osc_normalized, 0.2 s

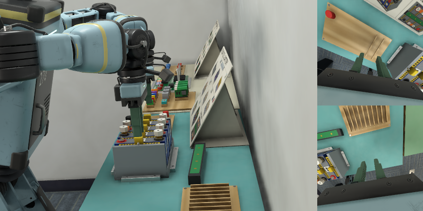R 376 -330 208, 0 -2 -100, -10 -99 2, 24. L 388 255 135, 0 0 -100, 15 -99 0, 36. Base. Camera 440 -1474 572, -1 97 -26, 100 -1 -9

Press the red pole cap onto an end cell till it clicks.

[0.000, 0.000, 0.000, 0.000, 0.000, 0.000, 0.56, 0.089, 0.272, -0.092, 0.000, 0.000, 0.000, 0.34, 0.000, 0.000, 0.000]
